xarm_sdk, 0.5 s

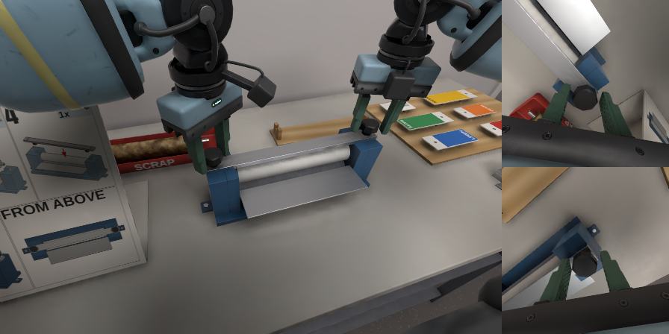R 500 -347 132, 0 0 -100, -40 -91 0, 43. L 500 -44 131, 0 1 -100, -61 80 0, 43. Base. Head -16 45. Camera 206 -23 393, 68 -20 -70, -28 -96 0
right.set_servo_cartesian([500.3, -346.8, 132.5, -180.0, 0.0, -23.8])
right.set_gripper_position(335)
left.set_servo_cartesian([499.6, -43.5, 131.5, 179.8, 0.3, -142.7])
left.set_gripper_position(335)
base.move(0.0, 0.0, 0.0)
head.move(-16.5, 44.8)

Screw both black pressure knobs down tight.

right.set_servo_cartesian([500.0, -346.7, 132.6, -180.0, -0.2, -20.1])
right.set_gripper_position(183)
left.set_servo_cartesian([499.3, -43.4, 132.1, 180.0, 0.4, -138.9])
left.set_gripper_position(195)
base.move(0.0, -0.1, 0.0)
head.move(-16.4, 44.7)
